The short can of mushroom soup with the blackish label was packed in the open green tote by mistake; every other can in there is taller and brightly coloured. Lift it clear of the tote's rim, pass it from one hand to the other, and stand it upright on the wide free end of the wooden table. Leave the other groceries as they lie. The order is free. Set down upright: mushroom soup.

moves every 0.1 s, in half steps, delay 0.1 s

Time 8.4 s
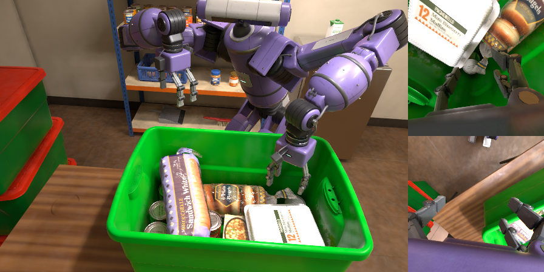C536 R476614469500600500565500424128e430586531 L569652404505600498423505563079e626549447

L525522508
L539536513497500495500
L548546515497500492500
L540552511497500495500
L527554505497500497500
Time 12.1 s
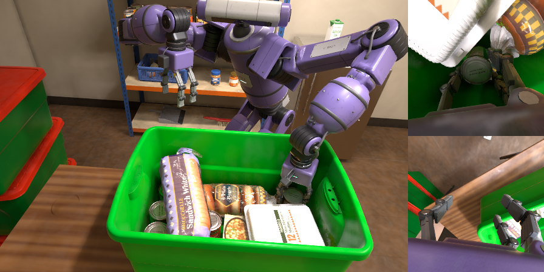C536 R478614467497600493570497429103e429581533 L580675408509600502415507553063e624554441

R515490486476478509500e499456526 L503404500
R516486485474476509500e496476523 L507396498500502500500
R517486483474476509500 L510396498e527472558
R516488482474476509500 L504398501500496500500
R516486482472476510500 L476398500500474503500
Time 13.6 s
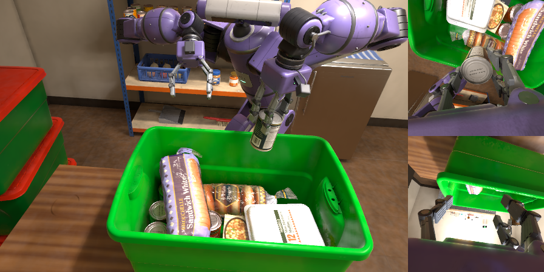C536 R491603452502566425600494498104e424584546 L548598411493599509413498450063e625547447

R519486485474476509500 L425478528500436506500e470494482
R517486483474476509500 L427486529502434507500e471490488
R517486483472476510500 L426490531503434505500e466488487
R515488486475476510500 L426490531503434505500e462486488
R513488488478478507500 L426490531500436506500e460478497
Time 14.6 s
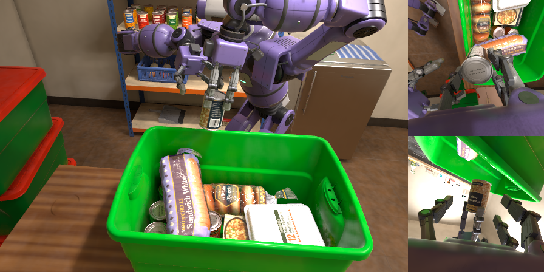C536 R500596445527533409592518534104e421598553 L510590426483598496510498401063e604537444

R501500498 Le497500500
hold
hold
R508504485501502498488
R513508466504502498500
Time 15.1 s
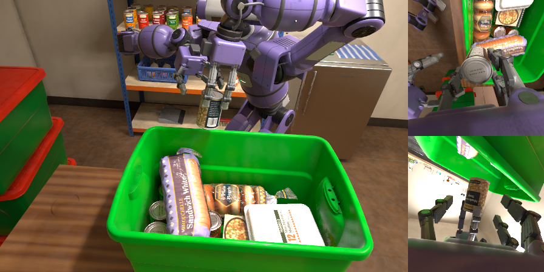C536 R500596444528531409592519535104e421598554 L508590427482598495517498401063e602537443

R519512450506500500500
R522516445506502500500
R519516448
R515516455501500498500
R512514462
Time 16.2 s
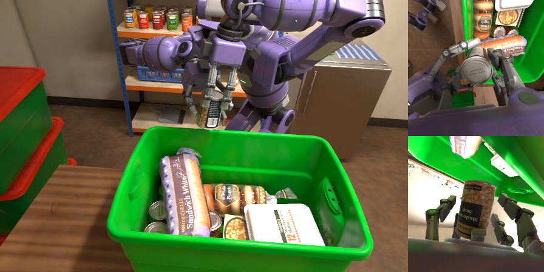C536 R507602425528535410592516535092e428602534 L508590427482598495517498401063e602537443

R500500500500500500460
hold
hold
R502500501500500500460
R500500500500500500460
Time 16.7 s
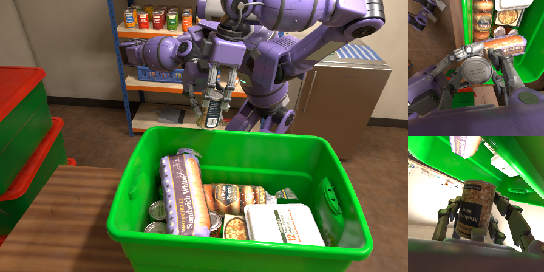C536 R507602425528535410592516535066e428602534 L508590427482598495517498401063e602537443

R500500500500500500490
R500500500500500500490
R500500500500500500490
hold
hold
hold
hold
L500500500500500500521
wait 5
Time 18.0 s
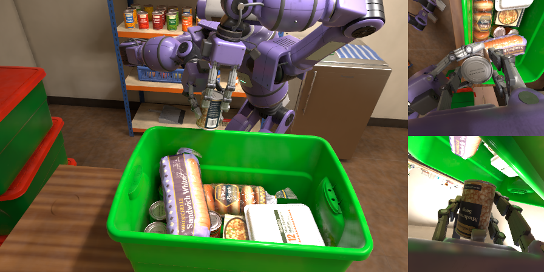C536 R507602425528535411592516535066e428602534 L508590427482598495517498401074e602537443

hold
hold
L500494503
L502482504e502510491
L506464505e504510490
L512448505e503502500
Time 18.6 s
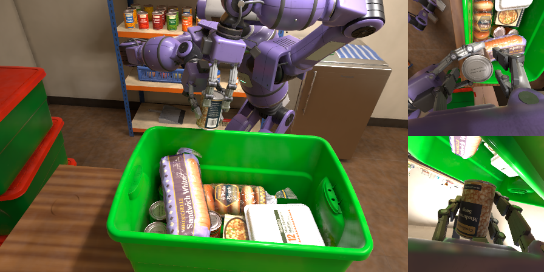C536 R507602425528535411592516535066e428602534 L508589427482598495517498401084e602538443

R490498502500502500500 L516440506e503502497
R472498508498504499500 L522440506e505504497
R448498511500508497500 L521450503
R422500514503512497500 L519464503
R400498517503514497500 L511478502
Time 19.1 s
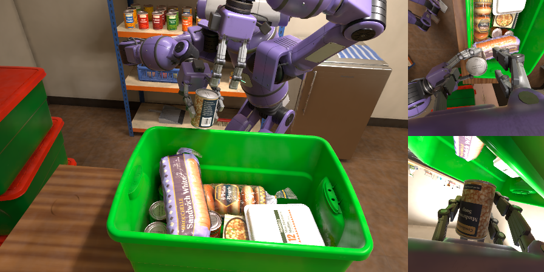C536 R501602426525535410594515532066e426603538 L513573428482598495517498401084e604539442

R387500520501516496500 L504492501
R381500521501518496500
R380498522501518496500
R381498521501518496500
R381502521501520496500
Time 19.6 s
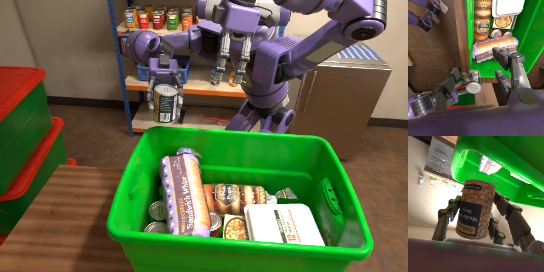C536 R470602432513536407598511517066e420601559 L514571429482598495517498401084e605539443

R385512519503520497500
R388526519503518497500
R396544518501518496500
R409562519501518496500
R426576515501516496500
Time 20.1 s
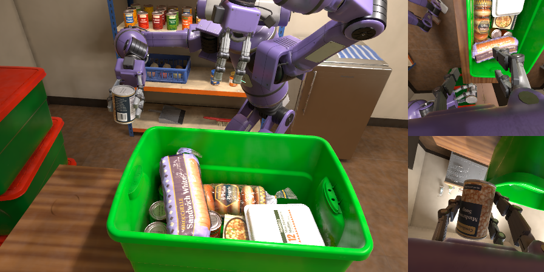C536 R438608437498537407600506500066e419601575 L514571429482598495517498401084e604539443

R441588510503514497500
R457598507501514498500
R468602506501512498500
R475602507500510497500
R476602506500510497500
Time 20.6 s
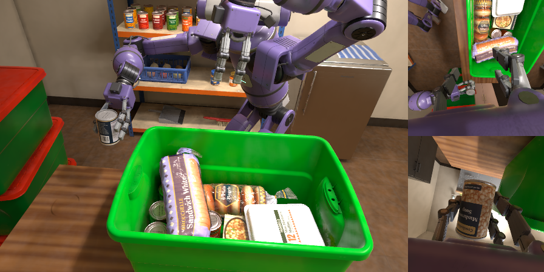C536 R423634440487539409599504487066e420615580 L514571429482598495517498401084e604539443

R478604504501510498500
R479604506501510498500
R479602506501510498500
R478602504501510498500
R478600504501508498500
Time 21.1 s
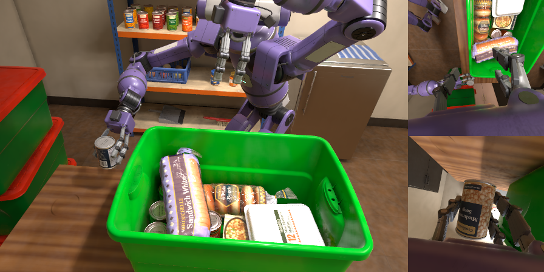C536 R416663441479540411598502478066e426635581 L514571429482598495517498401084e604539443

R479596506500508497500e537568497
R483580507500508497500e535562496
R488558505501506498500e527544497
R493530502e514522496
R497510500e504506498
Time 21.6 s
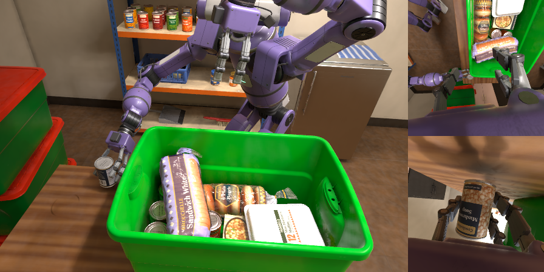C536 R411687442474541412596499471066e435651580 L514571429482598495517498401084e604539443

Re501502498
R502498501500502500500
R502498501
hold
R498502499
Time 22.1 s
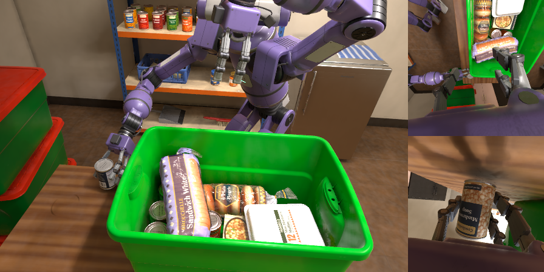C536 R411688443473541413595500470066e436653580 L514571429482598495517498401084e604539443

R498512499
R498518499
R498520499499500502500
R500516497
R500512500e510514498
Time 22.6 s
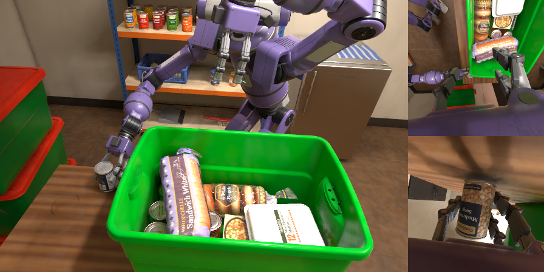C536 R410692442473541413596500470066e437655579 L514571429482598495517498401084e604539443

R500506500e508512499
Re504506501
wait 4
R502498501
hold
hold
hold
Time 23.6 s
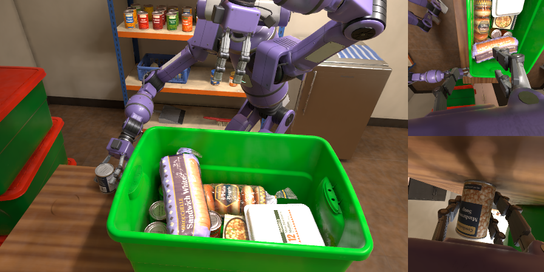C536 R410694442473540413595500470066e439657578 L514571429482598495517498401084e604539443

R500498500500500500531
hold
hold
hold
hold
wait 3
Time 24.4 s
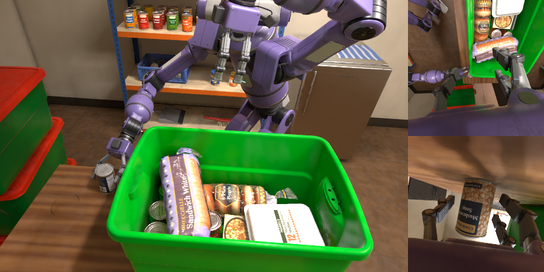C536 R410694442473540413595500470097e439657578 L515571429482598495517498401084e604539443

R502494510
R507486525
R513474543
R518462561
R522448569
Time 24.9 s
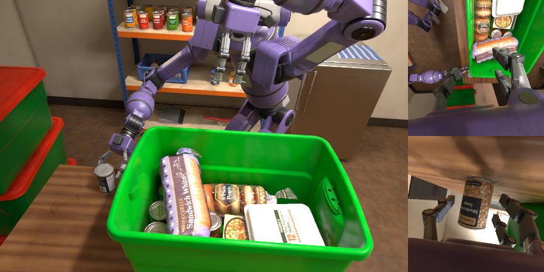C536 R412690447473540413595500470097e439656584 L514571429482598495517498401084e604539443

R522438569
R518440558
R513454540
R507472522 L500500500
R502488510
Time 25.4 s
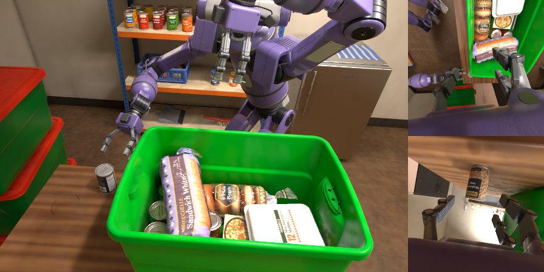C536 R417676464473541413595500470097e437647602 L515571429482598495517498401084e604539443

hold
hold
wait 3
R498502499
hold
hold
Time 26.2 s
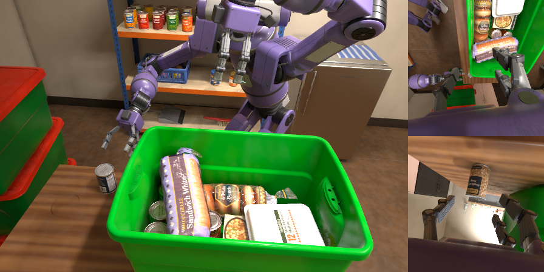C536 R417674465473540413595500470097e436646603 L515571429482598495517498401084e604539443

hold
hold
hold
hold
hold
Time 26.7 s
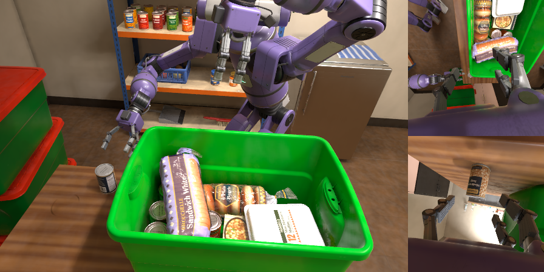C536 R417675465473540413595500470097e436646603 L515571429482598495517498401084e604539443

hold
hold
hold
hold
hold
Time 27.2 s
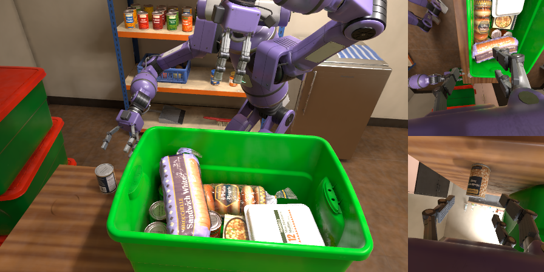C536 R417675465473540413595500470097e436646603 L515571429482598495517498401084e604539443

done
